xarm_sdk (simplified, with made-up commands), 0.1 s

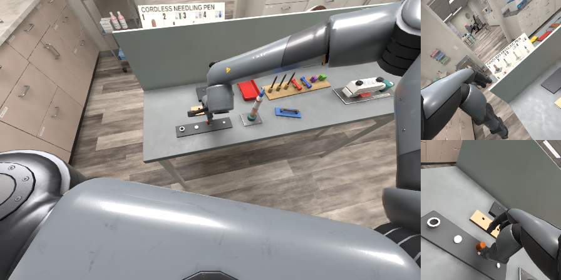R 493 86 62, 1 -1 -100, 93 37 1, 21, tips 17 21 124, 26 72 125, 6 44 75, -13 40 67. L 500 362 451, 0 0 -100, -97 -26 0, 96, tips 17 13 122, 29 -106 123, 6 -107 125, -18 -107 121. Base. Head 10 62. Camera 114 11 550, 47 8 -88, 17 -98 0
right.set_servo_cartesian([492.9, 86.2, 62.1, 179.5, 0.5, 111.5])
right.set_gripper_position(186)
right.move_thumb(16.8, 20.6, 123.6)
right.move_index(25.8, 72.2, 124.9)
right.move_middle(5.6, 43.9, 74.6)
right.move_ring(-13.1, 40.2, 66.7)
left.set_servo_cartesian([500.1, 361.9, 451.5, -179.8, -0.3, -74.8])
left.set_gripper_position(850)
left.move_thumb(16.9, 12.7, 122.0)
left.move_index(29.1, -106.0, 123.5)
left.move_middle(5.6, -106.9, 124.6)
left.move_ring(-18.0, -107.0, 121.0)
base.move(0.0, 0.0, 0.0)
head.move(10.0, 61.7)

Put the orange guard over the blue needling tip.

right.set_servo_cartesian([489.5, 83.7, 54.9, 179.5, 0.5, 111.5])
right.set_gripper_position(138)
right.move_thumb(16.8, 25.6, 122.6)
right.move_index(24.8, 67.2, 123.9)
right.move_middle(5.6, 44.3, 74.1)
right.move_ring(-13.4, 40.6, 66.3)
left.set_servo_cartesian([500.1, 362.1, 451.4, -179.8, -0.3, -74.8])
head.move(10.0, 61.6)
